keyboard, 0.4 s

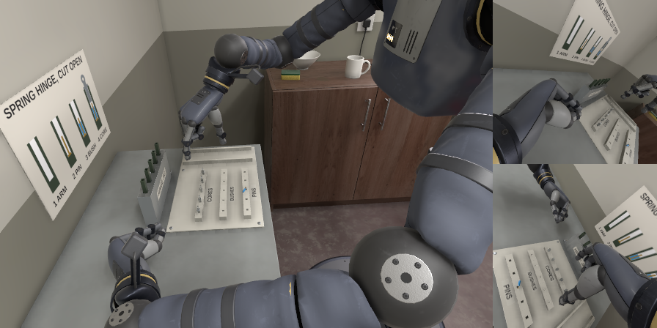R -110 377 600, -1 100 0, -76 -1 -65, 59, tips 15 -6 125, 15 93 125, 7 44 74, -10 40 66, -22 39 60. L -185 431 395, 31 34 89, 94 0 -33, 0, tips 14 -39 123, 21 -48 125, 4 -49 125, -12 -51 122, -28 -53 110. Base. Camera 499, -2 58 81, 100 3 0

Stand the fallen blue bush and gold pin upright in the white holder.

R> d15 f8 s5 q17 x26 thumb 0 14 -13 index 1 -13 -14
